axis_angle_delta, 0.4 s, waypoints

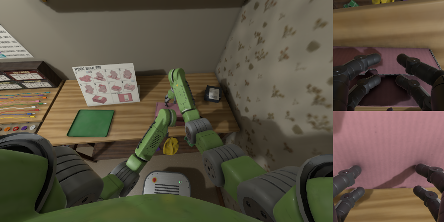R 601 -14 104, 1 1 -100, -2 100 1, 76, tips 19 -46 147, 18 46 147, -18 46 146, -18 -46 147. L 462 25 79, 37 1 -93, -2 100 0, 22, tips 19 19 146, 18 -19 146, -18 -19 147, -18 20 147. Base. Camera 101 5 785, 54 4 -84, 7 -100 0

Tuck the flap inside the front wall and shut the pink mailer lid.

right position: 0.0 0.0 -1.0; rotation: -0.98 -0.21 -0.04 0.5; gripper: 7.6; thumb: 0.0 0.1 0.0; index: 0.0 0.0 0.1; middle: 0.0 0.0 0.0; ring: 0.0 0.0 -0.1
left position: -1.8 0.1 1.2; rotation: -0.11 0.99 -0.03 1.5; gripper: 2.1; thumb: 0.0 0.1 0.0; index: 0.0 0.0 0.0; ring: 0.0 0.0 0.0
base: 0.0 0.0 0.0
